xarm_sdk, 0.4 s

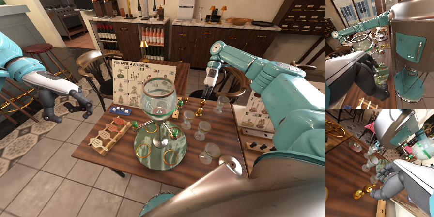R 452 -462 176, -1 0 -100, -57 82 1, 42, tips 15 19 124, 24 76 125, 7 76 125. L 420 105 328, -46 13 -88, 26 97 1, 34, tips 15 -13 111, 16 -81 111, 6 -43 74. Base. Camera 149 -36 574, 60 -30 -74, -45 -89 0
right.set_servo_cartesian([452.5, -462.4, 176.2, 179.7, -0.3, -145.3])
right.set_gripper_position(370)
right.move_thumb(15.1, 18.8, 124.3)
right.move_index(23.7, 75.7, 125.1)
right.move_middle(6.8, 75.7, 124.9)
left.set_servo_cartesian([420.2, 105.2, 327.5, 179.6, -28.5, 165.4])
left.set_gripper_position(302)
left.move_thumb(15.3, -13.1, 110.7)
left.move_index(15.7, -80.9, 111.5)
left.move_middle(6.2, -43.4, 74.2)
base.move(0.0, 0.0, 0.0)

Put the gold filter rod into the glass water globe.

right.set_servo_cartesian([453.8, -461.2, 167.5, 179.7, 0.0, -145.1])
right.set_gripper_position(371)
right.move_thumb(15.2, 18.5, 124.3)
right.move_index(23.6, 75.9, 125.1)
right.move_middle(7.1, 75.2, 125.0)
left.move_thumb(15.2, -13.1, 110.7)
left.move_index(15.6, -80.9, 111.5)
left.move_middle(6.2, -43.4, 74.3)
base.move(0.0, 0.2, 0.0)
